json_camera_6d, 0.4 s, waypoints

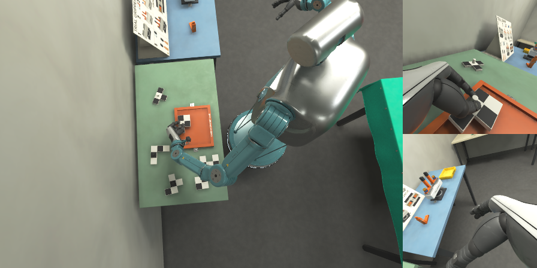R 382 -628 1318, -77 34 54, 1 -84 55, 96, tips 15 -12 123, 21 106 124, 4 106 125. L -115 -56 1403, 40 -55 73, 88 47 -13, 3, tips 15 -32 124, 16 -56 125, 7 -44 66. Base. Camera 1399, -1 -22 -98
{"right": {"position": [0.382, -0.628, 1.318], "rotation": [-0.641, -0.425, -0.639, 0.009, -0.837, 0.547], "gripper": 0.096, "thumb": [0.015, -0.012, 0.123], "index": [0.021, 0.106, 0.124], "middle": [0.004, 0.106, 0.125]}, "left": {"position": [-0.115, -0.056, 1.403], "rotation": [0.274, -0.692, -0.668, 0.875, 0.467, -0.126], "gripper": 0.003, "thumb": [0.015, -0.032, 0.124], "index": [0.016, -0.056, 0.125], "middle": [0.007, -0.044, 0.066]}, "base": [0.000, 0.000, 0.000]}

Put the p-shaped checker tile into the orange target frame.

{"right": {"position": [0.382, -0.628, 1.318], "rotation": [-0.641, -0.425, -0.639, 0.009, -0.837, 0.547], "gripper": 0.096, "thumb": [0.015, -0.012, 0.123], "index": [0.021, 0.106, 0.124], "middle": [0.004, 0.106, 0.125]}, "left": {"position": [-0.115, -0.054, 1.411], "rotation": [0.273, -0.693, -0.667, 0.875, 0.467, -0.126], "gripper": 0.000, "thumb": [0.016, -0.037, 0.123], "index": [0.017, -0.051, 0.124], "middle": [0.007, -0.044, 0.066]}, "base": [0.000, 0.000, 0.000]}
